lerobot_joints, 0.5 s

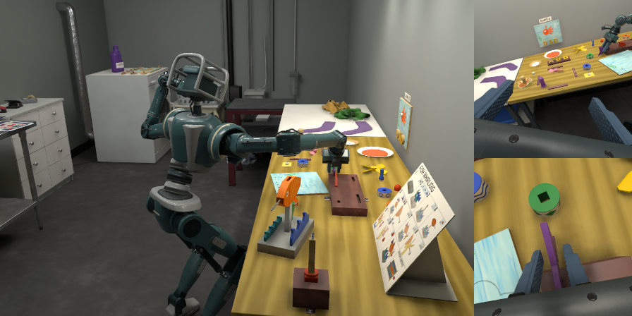R joints -23 104 15 95 -56 56 -45, 474 -424 47, 38 38 -85, 71 -71 0, 30. L joints -19 70 91 126 -47 83 -28, 253 327 341, 69 -67 -27, -71 -55 -44, 110. Torso joints 246. Base. Camera -905 -1604 709, 55 77 -32, 81 -59 -3
{"right_j1.pos": -23.0, "right_j2.pos": 103.9, "right_j3.pos": 15.3, "right_j4.pos": 95.3, "right_j5.pos": -55.7, "right_j6.pos": 55.8, "right_j7.pos": -44.5, "right_grip.pos": 27, "left_j1.pos": -19.0, "left_j2.pos": 69.7, "left_j3.pos": 91.5, "left_j4.pos": 125.6, "left_j5.pos": -47.4, "left_j6.pos": 82.7, "left_j7.pos": -28.0, "left_grip.pos": 100, "t1.pos": 246.0, "forward.pos": 0.0, "left.pos": 0.0, "turn_left.pos": 0.0}

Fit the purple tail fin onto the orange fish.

{"right_j1.pos": -23.1, "right_j2.pos": 104.0, "right_j3.pos": 15.1, "right_j4.pos": 95.5, "right_j5.pos": -55.9, "right_j6.pos": 55.3, "right_j7.pos": -44.0, "right_grip.pos": 0, "left_j1.pos": -19.0, "left_j2.pos": 69.7, "left_j3.pos": 91.5, "left_j4.pos": 125.6, "left_j5.pos": -47.4, "left_j6.pos": 82.7, "left_j7.pos": -28.1, "left_grip.pos": 100, "t1.pos": 246.0, "forward.pos": -0.1, "left.pos": 0.0, "turn_left.pos": 0.0}
